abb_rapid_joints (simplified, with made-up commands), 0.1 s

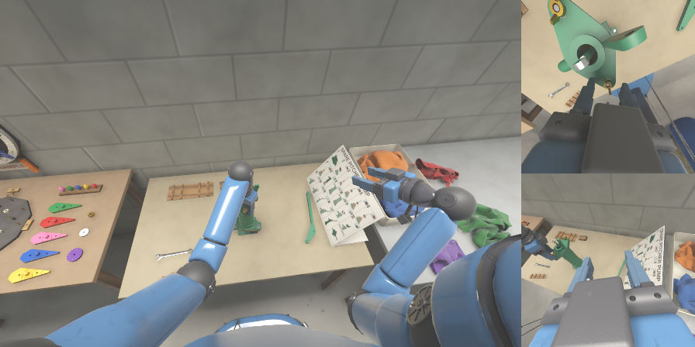R joints 48 7 130 57 -101 -41, 475 -375 509, 79 36 -50, 42 -91 0, 60. L joints -25 24 84 0 -108 -15, 528 5 293, 0 0 -100, -64 -77 0, 46. Torso joints 823. Base. Camera 106 -9 1024, 63 -7 -78, -11 -99 0
T_ROB_R: MoveAbsJ [47.7,7.4,130.0,57.4,-101.0,-41.5], v10, fine, tool0;
T_ROB_R: g_MoveTo 59.6;
T_ROB_L: MoveAbsJ [-25.2,24.1,84.3,0.0,-108.3,-14.6], v10, fine, tool0;
T_ROB_L: g_MoveTo 46.2;
Set_torso [823.5];
Set_base [0.0,0.0,0.0];

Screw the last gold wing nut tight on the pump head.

T_ROB_R: g_MoveTo 59.0;
T_ROB_L: MoveAbsJ [-25.2,23.9,84.6,0.0,-108.4,12.9], v20, fine, tool0;
